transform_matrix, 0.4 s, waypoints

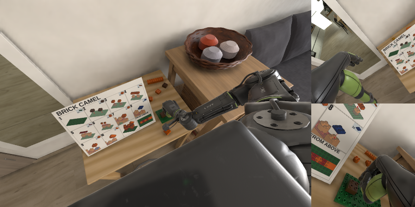R 383 -234 766, 32 6 -95, 95 1 32, 0, tips 22 45 82, 17 51 126, 7 43 75, -10 40 66, -22 38 63. L 266 333 1215, 0 0 -100, -100 0 0, 96, tips 15 12 123, 21 -106 124, 4 -106 125, -13 -107 122, -28 -104 102. Base. Head -26 58. Camera 83 -30 1425, 48 -23 -85, -44 -90 0
right matrix: -0.026 0.947 0.320 0.383 0.998 0.009 0.057 -0.234 0.051 0.321 -0.946 0.766; gripper: 0.000; thumb: 0.022 0.045 0.082; index: 0.017 0.051 0.126; middle: 0.007 0.043 0.075; ring: -0.010 0.040 0.066; little: -0.022 0.038 0.063
left matrix: 0.000 -1.000 0.000 0.266 -1.000 0.000 -0.001 0.333 0.001 0.000 -1.000 1.215; gripper: 0.096; thumb: 0.015 0.012 0.123; index: 0.021 -0.106 0.124; middle: 0.004 -0.106 0.125; ring: -0.013 -0.107 0.122; little: -0.028 -0.104 0.102
base: 0.000 0.000 0.000
head: -0.452 1.009

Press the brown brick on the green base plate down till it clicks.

right matrix: -0.024 0.949 0.315 0.383 0.998 0.005 0.059 -0.235 0.054 0.316 -0.947 0.745; thumb: 0.021 0.045 0.080; index: 0.017 0.048 0.125; middle: 0.007 0.043 0.074; little: -0.022 0.039 0.060
left matrix: 0.000 -1.000 0.000 0.266 -1.000 0.000 0.000 0.333 0.000 0.000 -1.000 1.215
